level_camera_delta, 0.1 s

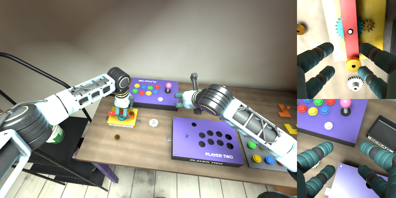R 154 463 383, -12 75 65, 98 0 18, 33, tips 19 -25 131, 19 24 131, -19 24 131, -19 -24 131. L -113 578 395, 0 100 0, 24 0 97, 32, tips 18 24 131, 19 -24 131, -19 -24 131, -19 24 131. Base. Head -7 50. Camera 681, 0 77 64, 100 0 0

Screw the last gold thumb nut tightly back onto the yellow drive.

R499500500500500500501t500500500i500500500m500500501r500500500 L480494465500439500499t500500500i500500500m500500500r500499500 B500500500
